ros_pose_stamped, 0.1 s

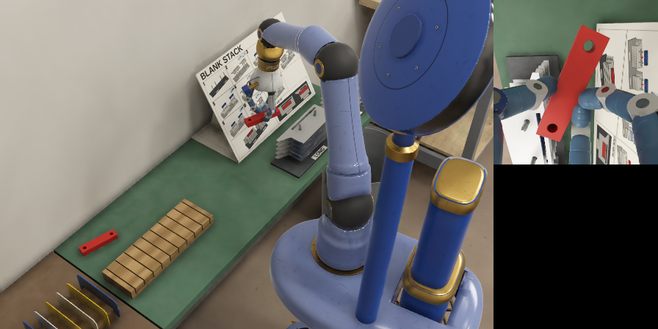R 423 -260 183, 3 12 -99, 76 -65 -6, 14, tips 0 -26 146, 7 7 142, -3 8 144. Base. Camera -226 1026 1379, 34 -63 -70, -88 -47 -1
pose: {position: {x: 0.4228, y: -0.2595, z: 0.1826}, orientation: {x: -0.908, y: -0.415, z: -0.040, w: 0.049}}
gripper: {position: 0.0139}
thumb: {thumb_x: 0.0000, thumb_y: -0.0258, thumb_z: 0.1462}
index: {index_x: 0.0072, index_y: 0.0075, index_z: 0.1417}
middle: {middle_x: -0.0033, middle_y: 0.0080, middle_z: 0.1438}
base: {forward: 0.0000, left: 0.0000, turn_left: 0.000}

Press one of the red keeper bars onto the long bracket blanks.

pose: {position: {x: 0.3903, y: -0.3005, z: 0.1864}, orientation: {x: -0.876, y: -0.477, z: -0.045, w: 0.056}}
gripper: {position: 0.0147}
thumb: {thumb_x: 0.0010, thumb_y: 0.0062, thumb_z: 0.1282}
index: {index_x: -0.0138, index_y: -0.0085, index_z: 0.1234}
middle: {middle_x: 0.0137, middle_y: -0.0200, middle_z: 0.1228}
base: {forward: 0.0000, left: 0.0001, turn_left: 0.000}
